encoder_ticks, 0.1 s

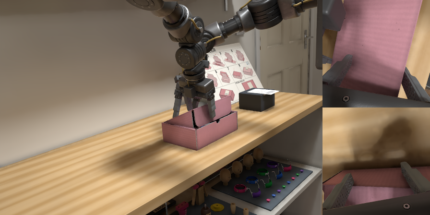R joints 84 -3 -117 44 -48 21 -35, 660 -3 58, 7 31 -95, 5 -95 -31, 88. L joints 96 11 -121 93 -42 -1 -98, 552 28 102, 13 -30 -95, -99 -2 -13, 86. Torso joints 795. Base. Camera -101 793 384, 72 -65 -25, -68 -72 -9
3003,2011,720,2548,1496,2293,1648,88,3144,2172,671,3107,1573,2040,938,86,795,0,0,2048

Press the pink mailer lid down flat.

3005,2006,716,2534,1495,2304,1645,88,3133,2165,672,3071,1564,2101,932,99,795,0,0,2048
